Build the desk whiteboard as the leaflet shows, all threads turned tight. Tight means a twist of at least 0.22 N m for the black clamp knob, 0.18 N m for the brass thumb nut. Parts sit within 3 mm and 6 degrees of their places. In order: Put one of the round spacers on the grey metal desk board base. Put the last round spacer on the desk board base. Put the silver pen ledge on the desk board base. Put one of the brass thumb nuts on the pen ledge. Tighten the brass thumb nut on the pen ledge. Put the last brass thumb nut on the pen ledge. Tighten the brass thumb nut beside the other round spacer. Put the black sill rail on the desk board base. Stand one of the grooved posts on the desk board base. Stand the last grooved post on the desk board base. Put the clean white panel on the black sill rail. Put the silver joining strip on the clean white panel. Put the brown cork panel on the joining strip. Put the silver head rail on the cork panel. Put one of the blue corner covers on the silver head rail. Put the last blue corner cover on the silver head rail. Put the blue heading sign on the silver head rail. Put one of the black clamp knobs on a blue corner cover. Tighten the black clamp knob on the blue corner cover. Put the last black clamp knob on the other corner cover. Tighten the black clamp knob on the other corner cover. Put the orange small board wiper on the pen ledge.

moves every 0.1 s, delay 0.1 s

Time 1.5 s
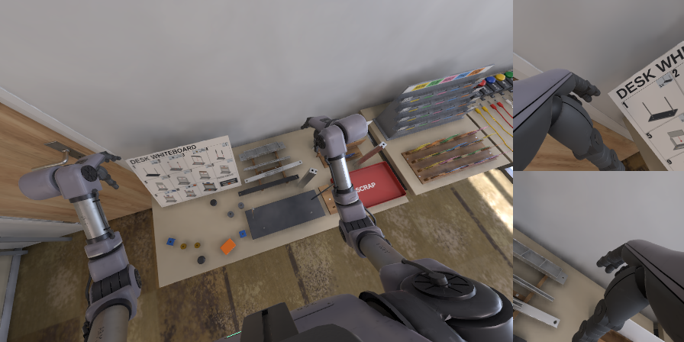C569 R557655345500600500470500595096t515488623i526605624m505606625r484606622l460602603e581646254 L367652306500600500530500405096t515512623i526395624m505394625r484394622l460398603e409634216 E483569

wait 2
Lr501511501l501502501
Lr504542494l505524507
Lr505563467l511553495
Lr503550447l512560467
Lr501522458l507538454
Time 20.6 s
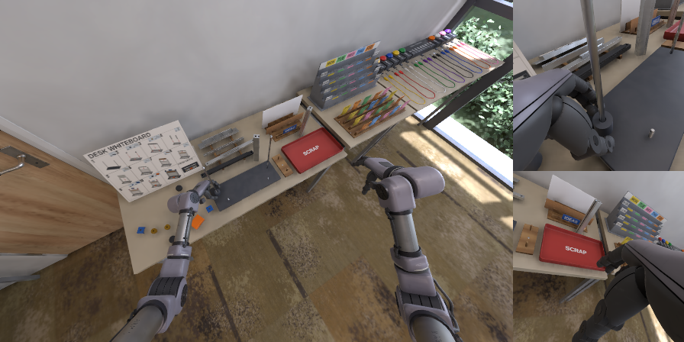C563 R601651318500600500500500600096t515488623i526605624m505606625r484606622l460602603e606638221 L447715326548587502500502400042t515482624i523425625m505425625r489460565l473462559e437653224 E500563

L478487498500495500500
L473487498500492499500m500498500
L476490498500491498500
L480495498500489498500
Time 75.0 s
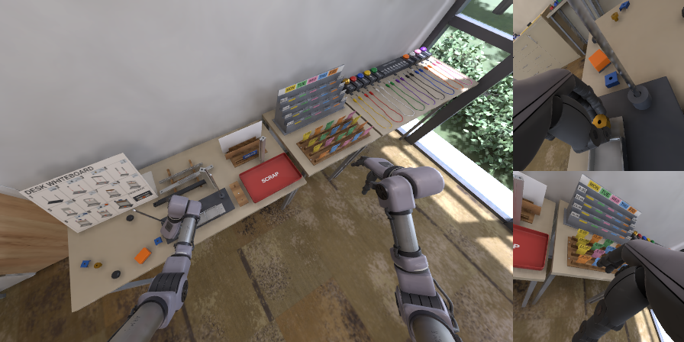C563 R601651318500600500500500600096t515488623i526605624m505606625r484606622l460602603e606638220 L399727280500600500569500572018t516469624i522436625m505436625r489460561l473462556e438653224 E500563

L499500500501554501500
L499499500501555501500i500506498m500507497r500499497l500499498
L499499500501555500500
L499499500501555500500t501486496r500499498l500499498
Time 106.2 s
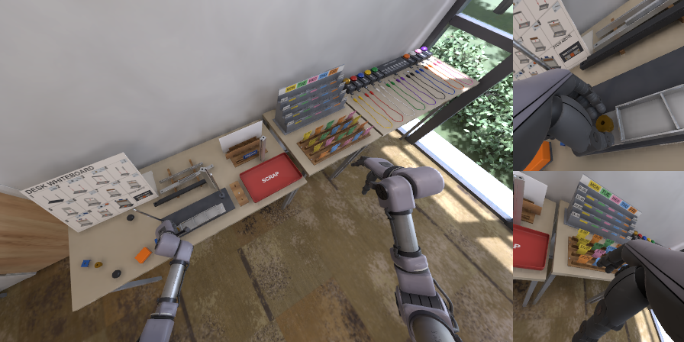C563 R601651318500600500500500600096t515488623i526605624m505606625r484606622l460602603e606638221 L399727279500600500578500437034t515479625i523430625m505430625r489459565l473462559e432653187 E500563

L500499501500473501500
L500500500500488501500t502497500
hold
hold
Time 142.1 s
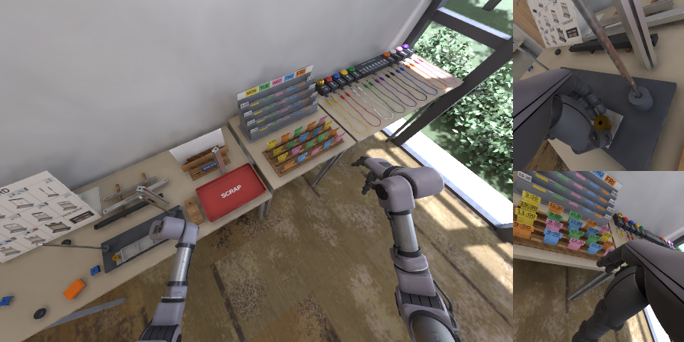C563 R601651318500600500500500600096t515488623i526605624m505606625r484606622l460602603e606638220 L399711279500600501600500501023t515472625i522434625m505435625r489460565l473463559e437655195 E500563

L500499500499455500500t501496499i500501500
L500499500498478500500t501489497i500503499m500505498r500500498l500500498
Lt501481494i499507498m500508496r500500497
L500500499499499500500m500510495r500500497l500500497
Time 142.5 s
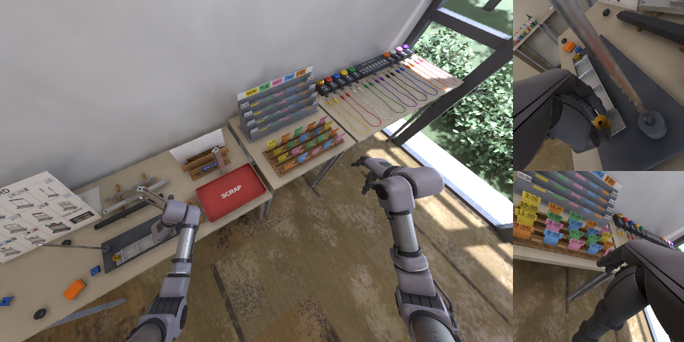C563 R601651318500600500500500600096t515488623i526605624m505606625r484606622l460602603e606638220 L399711279500600501587500549019t515470624i522435625m505435625r489460565l473463559e438655211 E500563

Lt501482495i499509498m500510496r500500497
Lr500500497l500500498
L500500499500510500500r500500497l500500498
L500501499500532500500t501484495i500507498r500500497l500500498
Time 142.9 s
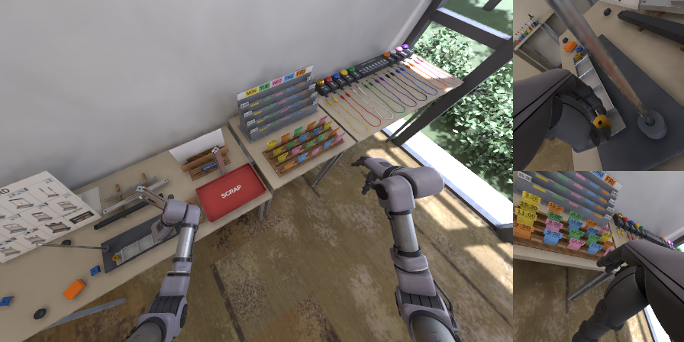C563 R601651318500600500500500600096t515488623i526605624m505606625r484606622l460602603e606638220 L398711279500600500590500545018t515469624i522437625m505436625r489460560l473463556e438655210 E500563

L500501498500548500500t501489497i500504499m500506498r500499497l500500498
L500500498500553500500r500499497l500499498
L499500498500554500500t499491497i500503499m500505498l500499498
L499500498500555500500t499492498r500499498l500499498
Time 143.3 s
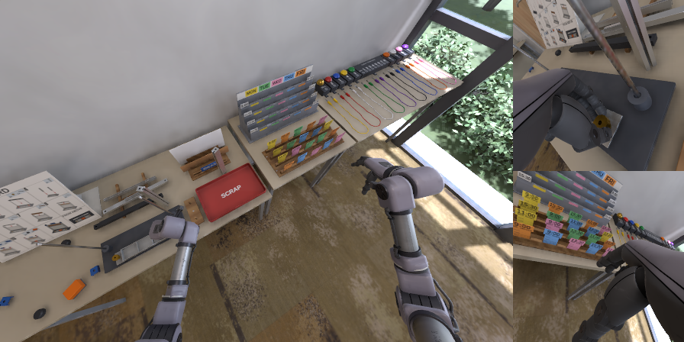C563 R601651318500600500500500600096t515488623i526605624m505606625r484606622l460602603e606638220 L399711279500600500598500481018t516469624i522436625m505436625r488459557l473462553e437655196 E500563

L499500499500556500500i500502499
L499500499501554500500t499490497i500503499r500498499l500499499
L499500499501555499500t499489497i500504499m500505498
L499500499501555499500t499487496m500506498l500499499
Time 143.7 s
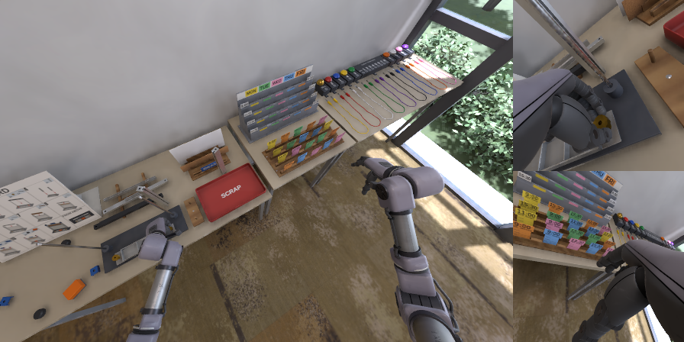C563 R601651318500600500500500600096t515488623i526605624m505606625r484606622l460602603e606638221 L399711279500600499552500415019t516470624i522436625m505436625r488457555l472461552e423650179 E500563

L498500500501553500500t499486496i500506499m500507498l500499499
L498500500500551500500i500506498
L499499501500543499500t499491498i500504499m500505499
L499499501501524499500t500498500i500501500m500501500
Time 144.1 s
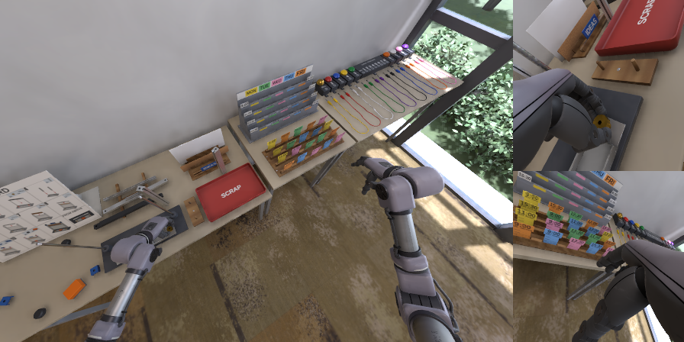C563 R601651318500600500500500600096t515488623i526605624m505606625r484606622l460602603e606638221 L399711278499600499477499403018t516469624i522437625m505436625r488457555l472460551e401639178 E500563

L499499501501502499500t500501500i500499500m500499500l500501501
L499500501500476499500i500499500
L499501501500457500500i500499500m500499500
L501501500500449500500t500500499i500499500m500498500
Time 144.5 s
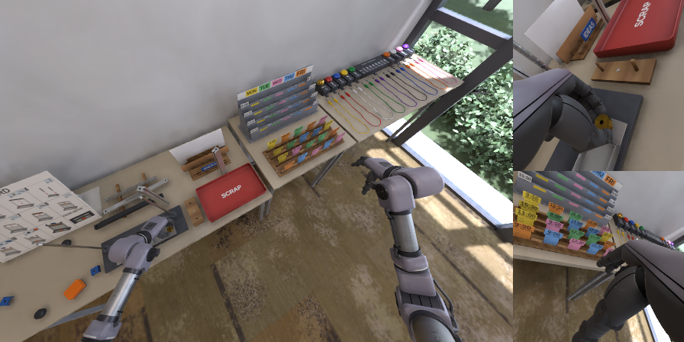C563 R601651318500600500500500600096t515488623i526605624m505606625r484606622l460602603e606638220 L398711279500600500489500401022t516472625i522435625m505435625r488457555l472461551e399638178 E500563

L502500501500446500500t500503500i500496500m500496500
L500499502500446501500t500504500i500496500
L500500501500445501500i500497500m500497500r500501502l500500501
L501500501500445501500r500502506l500501504
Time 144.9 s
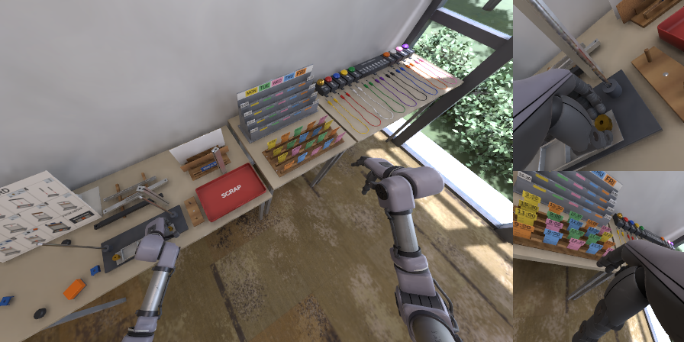C563 R601651318500600500500500600096t515488623i526605624m505606625r484606622l460602603e606638220 L398711279501600500564499423028t516474624i522431625m505432625r488457555l472461551e421648178 E500563

L501500501500446501500t499497500i500502500m500503500r500503510l500502508
L500500501500445501500t499495500i500505500m500505500
L499500501499446500500m500506500
L500500501499446500500t500496500i500505500
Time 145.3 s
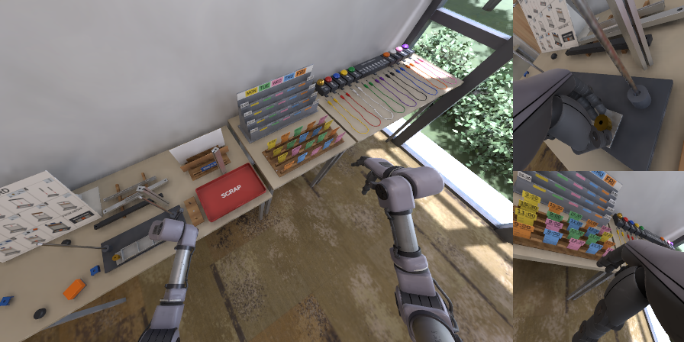C563 R601651318500600500500500600096t515488623i526605624m505606625r484606622l460602603e606638220 L398711279501600501600499496023t515472624i522434625m505435626r489460565l473463559e436655194 E500563

L500499500499452500500t501496499i500501500m500501499
L500499500499471500500t502488496i500503498m500504497r500500498l500500498
L500500500499496500500t502483494i500507497m500508496r500500497
L500500499499523500500t502485495l500500497
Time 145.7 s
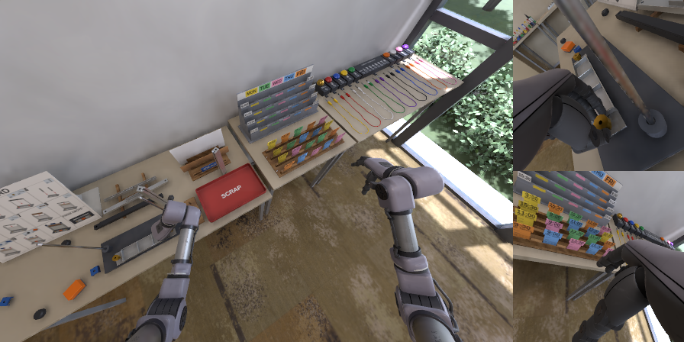C563 R601651318500600500500500600096t515488623i526605624m505606625r484606622l460602603e606638220 L399711279500600501588499548019t515470624i522436625m505436625r489460565l473463559e438655211 E500563

L499500499499544500500t502485495m500508497r500500497
L499499499500553500500t501485495r500500497l500500498
L499499500500554500500l500500498
L499500500501554501500r500500497l500500498
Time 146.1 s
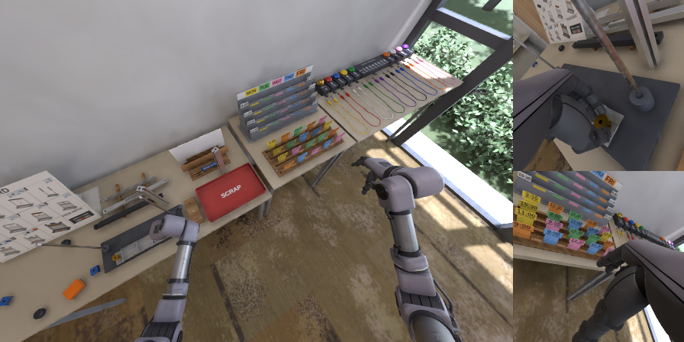C563 R601651318500600500500500600096t515488623i526605624m505606625r484606622l460602603e606638221 L399711279501600500599499486018t516469623i522436624m505437624r489460561l473463556e437655197 E500563

L499499500501555500500
L499499500501555500500t500484495r500499497l500499498
L499499500501555500500
L499499500501555499500
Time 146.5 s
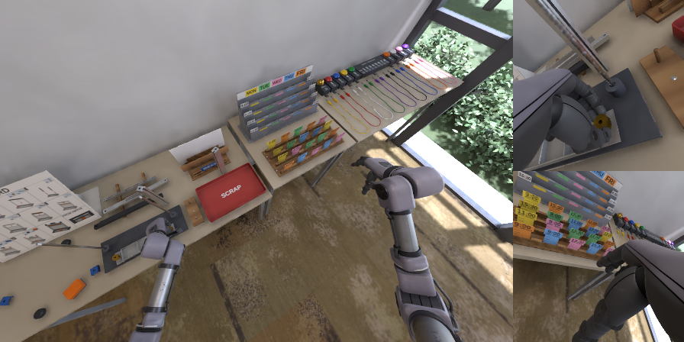C563 R601651318500600500500500600096t515488623i526605624m505606625r484606622l460602603e606638221 L399711279499600499557500418018t515469623i522436624m505437624r488459558l473462553e425650180 E500563

L499499501500554499500r500499499l500499498
L500499501500552499500
L500499501501548499500t500487497i500505499m500506498
L500499501501530499500t500495499i500502500m500502499l500500501
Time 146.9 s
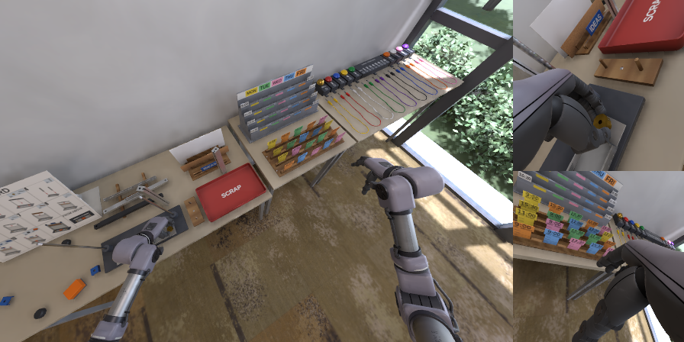C563 R601651318500600500500500600096t515488623i526605624m505606625r484606622l460602603e606638221 L399711278499600499482499402018t515469623i522436624m505437624r488458556l473461551e402640177 E500563

L500499501500509499500t501500500i500499500m500499500r500501501l500501501
L500499501500483499500t500500499
L500500501500461499500t500500499i500499500m500499500
L501500500500450500500t499500500i500499500
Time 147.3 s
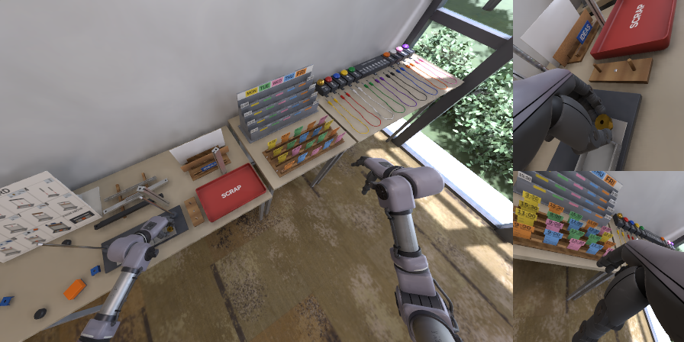C563 R601651318500600500500500600096t515488623i526605624m505606625r484606622l460602603e606638220 L398711279500600500484500401021t516471624i522434625m505436624r488459557l473462552e398637179 E500563

L502500501500447500500t500502500i500498500m500497500
L501500501501446500500i500498500
L500500501500445501500
L500500501500445501500t500501500i500500499m500498500l500500501
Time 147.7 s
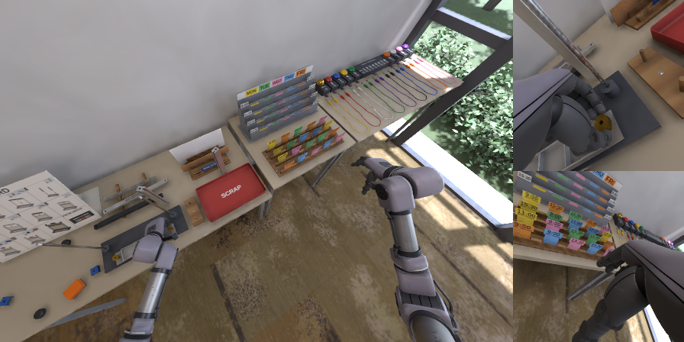C563 R601651318500600500500500600096t515488623i526605624m505606625r484606622l460602603e606638220 L398711278501600500559499419025t515473624i522432625m505433625r488459557l473462552e419648177 E500563

L501500501500445501500t500501501i500499501m500500501r500501509l500501507
L500500501499444501500t500497501i500502501m500504501
L500500501499446500500
L500500501499445500500t500496500i500505500m500504500
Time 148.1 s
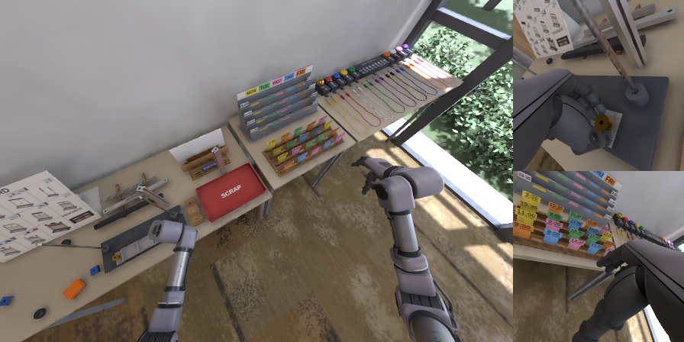C563 R601651318500600500500500600096t515488623i526605624m505606625r484606622l460602603e606638220 L398711279501600501600499498023t515472625i522433625m505436626r489460566l473463559e437655197 E500563

L500500500499446501500t500496499i500502499m500501499
L500499500499463501500t501489497i500504499m500504498r500500498l500499498
Lt502483494i500507497m500507496r500500497l500500497
Lt503482494m500509496r500500497
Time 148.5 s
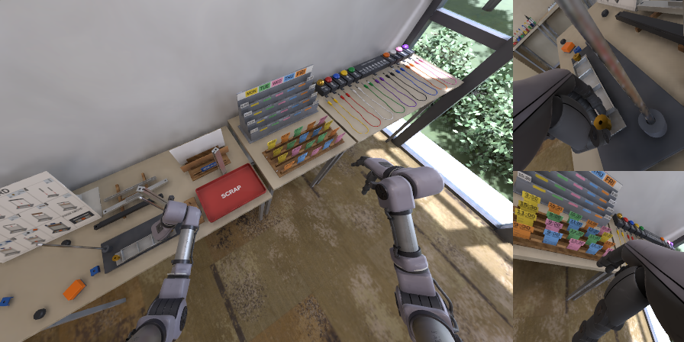C563 R601651318500600500500500600096t515488623i526605624m505606625r484606622l460602603e606638220 L399711279500600501587500549020t514470624i522435625m505436625r489460565l473462558e438655210 E500563

Lt503482494i499509497m500510496r500500497l500500498
L499499500499501500500i499509498r500500497l500500498
L499499500500518500500m500509497r500500497l500500498
L499499500500540500500r500500497l500500498
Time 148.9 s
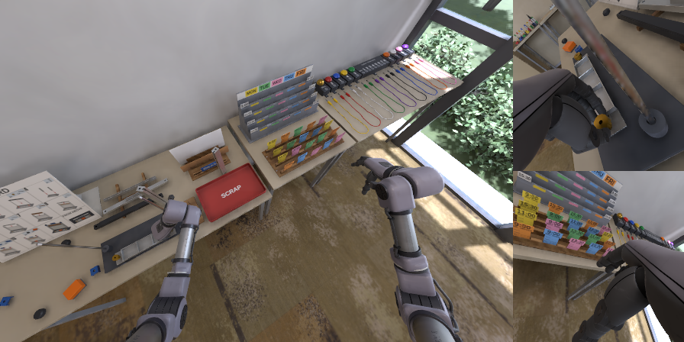C563 R601651318500600500500500600096t515488623i526605624m505606625r484606622l460602603e606638220 L398711279500600500589500545018t515469624i522436625m505437625r489460561l473463555e438655211 E500563

L499499500500551500500r500499497l500499498
L499499501500553500500t501483495i499507498m500507497r500499497l500499498
L499499500501553500500t500484495l500499498
L499499500501554500500t500485495i500506498m500506497r500499498
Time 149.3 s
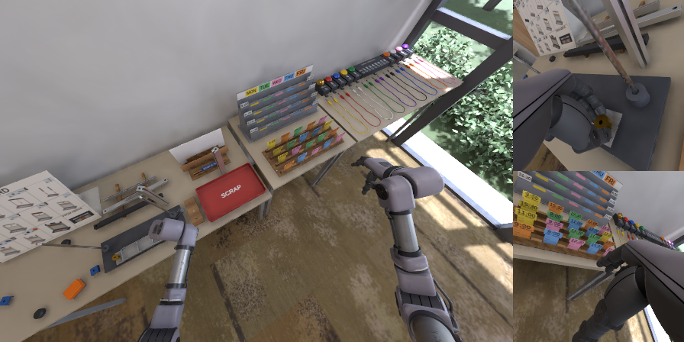C563 R601651318500600500500500600096t515488623i526605624m505606625r484606622l460602603e606638221 L399711279500600499596500471018t516470624i522436625m505438625r488459557l473462553e436655194 E500563

L499499501501554500500t500486496m500506498l500499499
L500499501501554499500m500505498r500498499l500499499
L500499500501554499500i500505499l500499499
L499499501500554499500t500486496
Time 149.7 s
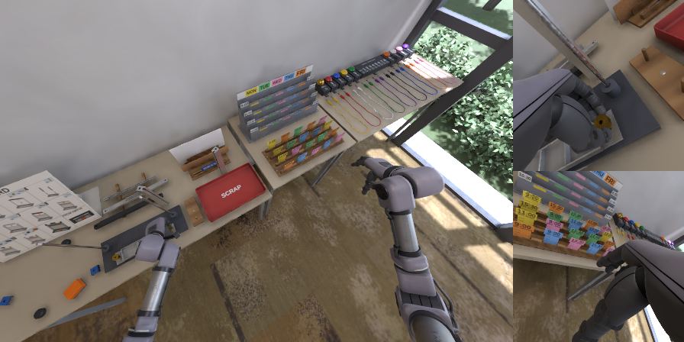C563 R601651318500600500500500600096t515488623i526605624m505606625r484606622l460602603e606638221 L399711279500600499545500411018t516470624i522436625m505438625r488457556l472461551e421649178 E500563

L499499501500552499500
L500499501501551499500t500487496
L500499501501537499500t500494498i500503499m500503499
Lt500501500i500500499m500500501
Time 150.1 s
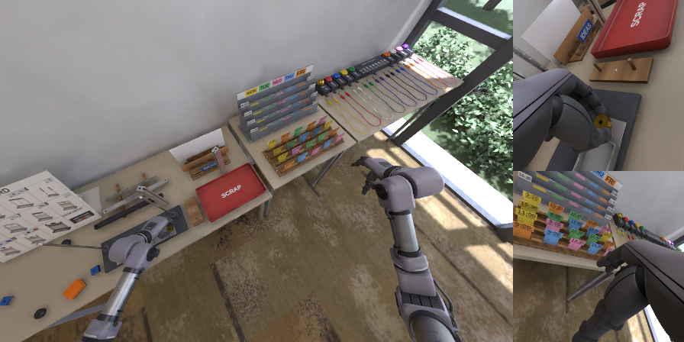C563 R601651318500600500500500600096t515488623i526605624m505606625r484606622l460602603e606638221 L398711279499600500471500404018t516470624i522436625m505438625r488457556l472460551e399638178 E500563

L500499501500490499500i500499500m500499500
L500499501499466499500
L501500500499453499500t500500499i500499500m500498499
L502501500500448500500t500501500i500499500m500498500
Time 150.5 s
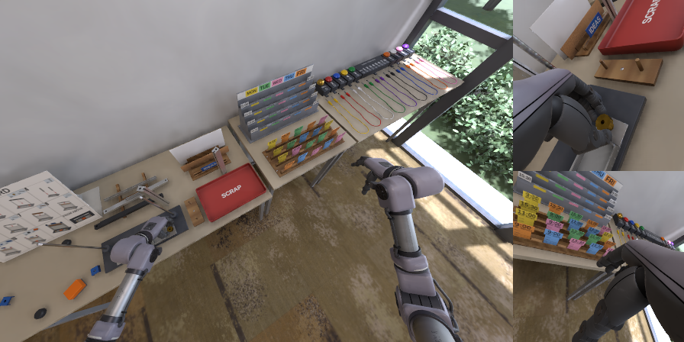C563 R601651318500600500500500600096t515488623i526605624m505606625r484606622l460602603e606638221 L398711279500600499497499400022t515472624i522434625m505437625r488457556l472460551e401639178 E500563

L501501501501445501500t500504500i500496500m500496500
L501500501501445501500t500503500
L500500501500445500500i500498500m500496500r500501502l500501501
L500500501499445500500t500501500r500501505l500501504
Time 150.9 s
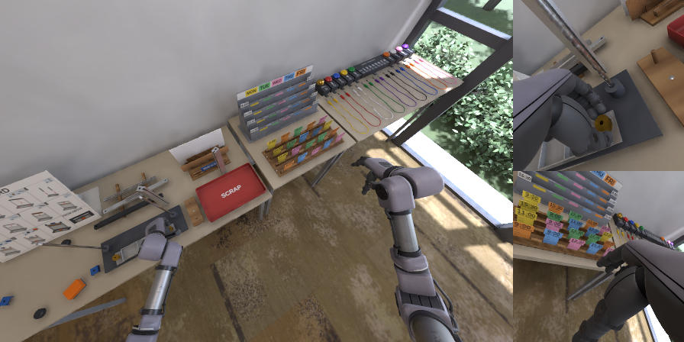C563 R601651318500600500500500600096t515488623i526605624m505606625r484606622l460602603e606638220 L399711279501600500570500428028t515475624i522431625m505433625r488457556l472460551e423649179 E500563

L500500501499445501500t500497500i500503500m500504500r500503510l501502509
L500500501499446501500i500504500m500504500
L500500500499446500500t500496500m500504500
L500500500499445500500t500497500i500504500m500503500
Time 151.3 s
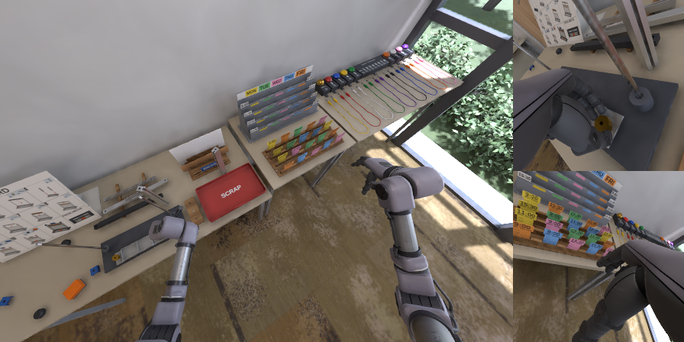C563 R601651318500600500500500600096t515488623i526605624m505606625r484606622l460602603e606638221 L398711279501600501600499503024t515473624i522434625m505435625r489460565l473463559e437655196 E500563

L500500501499459501500t500498500i500499500m500501500
L500500501499480501500t501493498i500502499m500503498r500500498l500500498
L500500499499507500500t501486496i500505498m500507497r500500497
L501500499499533499500t501486496i500506498l500500497
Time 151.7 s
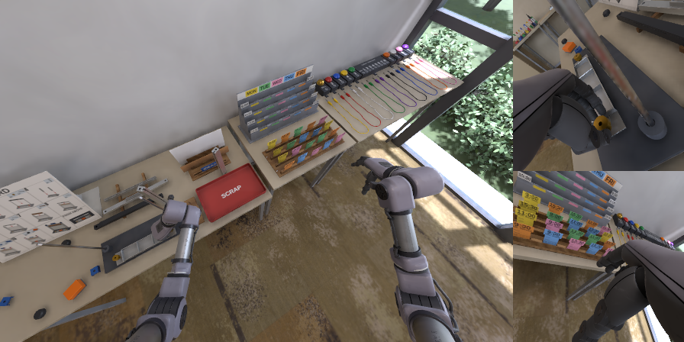C563 R601651318500600500500500600096t515488623i526605624m505606625r484606622l460602603e606638220 L398711279500600501588500547020t515471624i522436624m505436625r489460565l473463559e438655211 E500563

L500500499499548500500m500508497r500500497
L500500499500553500500t500486496i500506499r500500497l500500498
L500500499500555500500m500508497l500500498
L499500499501554500500t500484495i499507498m500510496r500500497l500500498
